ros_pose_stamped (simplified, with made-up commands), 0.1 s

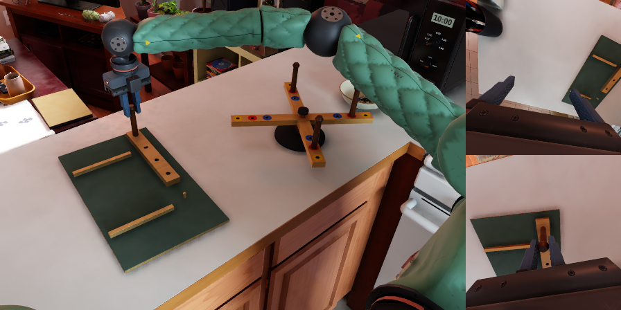R 936 65 1026, 0 -1 -100, -3 -100 1, 21. L 826 524 1243, 0 0 -100, 0 -100 0, 110. Camera 44 547 1655, 56 -55 -62, -69 -73 2
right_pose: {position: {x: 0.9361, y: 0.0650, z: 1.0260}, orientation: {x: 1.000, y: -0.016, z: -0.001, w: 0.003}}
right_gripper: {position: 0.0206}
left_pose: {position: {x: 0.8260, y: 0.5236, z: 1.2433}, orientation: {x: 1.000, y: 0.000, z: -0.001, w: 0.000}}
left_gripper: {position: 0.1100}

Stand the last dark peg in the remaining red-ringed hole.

right_pose: {position: {x: 0.9354, y: 0.0642, z: 1.0442}, orientation: {x: 1.000, y: -0.016, z: -0.001, w: 0.003}}
right_gripper: {position: 0.0128}
left_pose: {position: {x: 0.8259, y: 0.5236, z: 1.2434}, orientation: {x: 1.000, y: 0.000, z: -0.001, w: 0.000}}
